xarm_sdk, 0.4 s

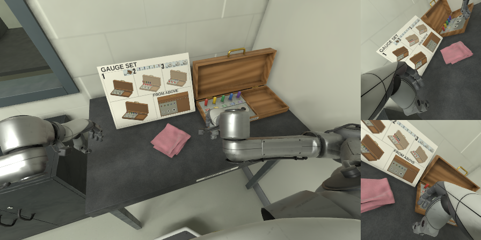R 471 -267 123, 7 -2 -100, 96 -26 7, 45, tips 13 20 134, 25 81 136, 7 81 135, -11 83 131. L 526 178 152, 0 0 -100, -82 58 0, 36, tips 14 -24 134, 25 -77 135, 6 -77 136, -11 -77 131. Base. Head -18 50. Camera 128 -24 671, 61 -20 -77, -31 -95 0
right.set_servo_cartesian([471.2, -267.2, 122.7, 176.0, 0.2, 74.8])
right.set_gripper_position(371)
right.move_thumb(13.5, 19.9, 134.5)
right.move_index(24.5, 81.2, 135.8)
right.move_middle(6.5, 81.5, 135.3)
right.move_ring(-11.3, 82.6, 131.5)
left.set_servo_cartesian([526.3, 177.6, 151.7, 179.8, -0.1, -125.1])
left.set_gripper_position(296)
left.move_thumb(14.3, -24.4, 134.2)
left.move_index(25.1, -76.6, 135.2)
left.move_middle(6.3, -76.8, 135.6)
left.move_ring(-11.5, -77.4, 131.4)
base.move(0.0, 0.0, 0.0)
head.move(-17.9, 50.1)

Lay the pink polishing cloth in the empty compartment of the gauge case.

right.set_servo_cartesian([492.1, -246.9, 115.2, 176.0, -0.5, 68.5])
right.set_gripper_position(385)
right.move_thumb(13.2, 19.1, 134.3)
right.move_index(24.5, 81.8, 135.8)
right.move_middle(6.5, 81.9, 135.2)
right.move_ring(-11.3, 83.6, 131.5)
left.set_servo_cartesian([526.1, 177.3, 151.9, 179.9, -0.1, -125.1])
left.set_gripper_position(295)
left.move_thumb(14.3, -24.2, 134.1)
left.move_index(25.1, -77.1, 136.0)
left.move_middle(6.3, -77.2, 135.6)
base.move(-0.1, 0.1, 0.0)
